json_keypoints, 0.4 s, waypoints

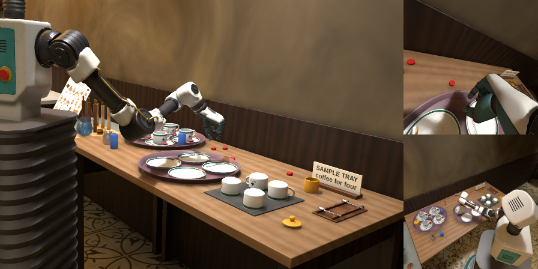R 516 -545 914, 14 -2 -99, 33 -94 6, 7, tips 15 31 124, 15 63 125, 6 43 74, -10 40 66, -22 39 59. Base. Camera -1218 -961 1320, 94 26 -22, 27 -96 5
{"arm": {"points": [499.6, -542.6, 1032.9, 511.8, -532.3, 913.2, 520.5, -557.5, 914.9], "thumb": [14.8, 31.3, 124.2], "index": [15.5, 62.6, 125.2], "middle": [6.2, 43.4, 74.1], "ring": [-10.1, 40.5, 65.6], "little": [-21.8, 38.9, 59.3]}, "base": [0.0, 0.0, 0.000]}

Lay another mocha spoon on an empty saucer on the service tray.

{"arm": {"points": [498.1, -602.3, 1033.5, 497.2, -591.8, 913.2, 516.5, -610.8, 914.5], "thumb": [14.9, 31.1, 124.3], "index": [15.1, 62.4, 125.2], "middle": [6.1, 43.2, 73.9], "ring": [-10.1, 40.5, 65.2], "little": [-21.5, 38.9, 59.2]}}
